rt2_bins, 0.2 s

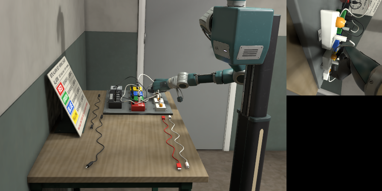R 185 -582 32, -1 -86 -51, 100 -3 4, 12, tips 16 28 106, 17 66 108, 7 44 67, -10 43 59, -22 40 53. Base. Camera 774 1261 591, -26 -92 -29, -97 26 3

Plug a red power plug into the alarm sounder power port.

0 128 129 129 128 128 128 227 129 128 128 128 128 128 127 127 131 128 126 130 128 127 129 128 128 128
